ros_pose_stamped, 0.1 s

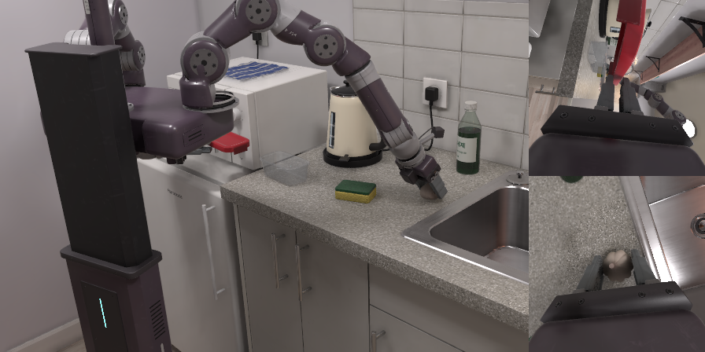R 410 -596 33, 52 -23 -82, -41 -91 0, 50. L 326 57 95, 43 -90 0, -1 -1 100, 15. Camera -1021 -1064 696, 76 52 -38, 54 -84 -8
right_pose: {position: {x: 0.4102, y: -0.5956, z: 0.0326}, orientation: {x: 0.933, y: -0.202, z: 0.291, w: 0.062}}
right_gripper: {position: 0.0503}
left_pose: {position: {x: 0.3260, y: 0.0567, z: 0.0952}, orientation: {x: 0.691, y: 0.150, z: 0.159, w: 0.689}}
left_gripper: {position: 0.0150}

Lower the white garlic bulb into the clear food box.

right_pose: {position: {x: 0.4105, y: -0.5923, z: 0.0661}, orientation: {x: 0.933, y: -0.201, z: 0.291, w: 0.061}}
right_gripper: {position: 0.0349}
left_pose: {position: {x: 0.3260, y: 0.0569, z: 0.0952}, orientation: {x: 0.691, y: 0.149, z: 0.159, w: 0.690}}
left_gripper: {position: 0.0111}
